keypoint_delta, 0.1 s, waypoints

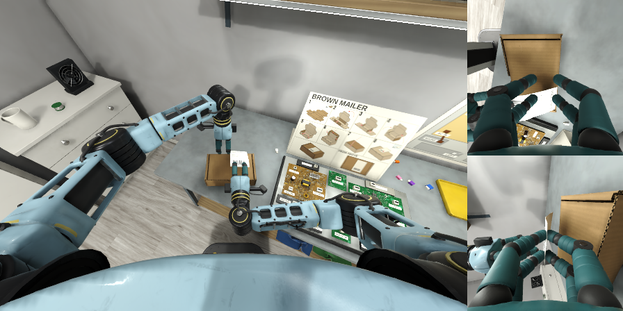R 22 533 308, 0 24 97, 0 97 -24, 0, tips 19 -3 130, 19 7 130, -19 4 130, -19 -6 130. L -39 518 385, 0 100 -9, 0 9 100, 24, tips 19 20 131, 19 -20 131, -19 -20 131, -19 20 131. Base. Head 0 56. Camera 667, 0 83 56, 100 0 0

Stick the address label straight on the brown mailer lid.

R498501501501499500501499500t500520488i500473483m500472481r500526483 L499501500500501504500500495t500500500i500500500m500500500r500500500 B500500500 E499500
